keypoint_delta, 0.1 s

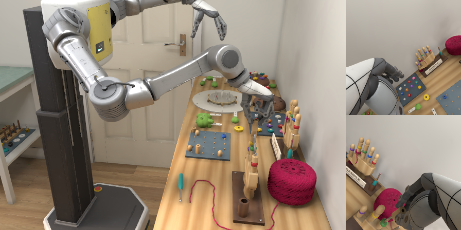R 256 455 920, 2 100 0, 100 -2 3, 10, tips 16 37 134, 26 63 135, 7 64 135, -11 47 60. L 142 293 1376, 0 100 0, -98 0 22, 104, tips 9 10 133, 25 -112 135, 6 -113 135, -11 -113 131. Base. Camera 731, 0 43 90, 100 0 0

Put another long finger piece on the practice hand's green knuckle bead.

R502508501512501499493501499t500514496i499492497m500494497r500500500 L499499500 B500500500
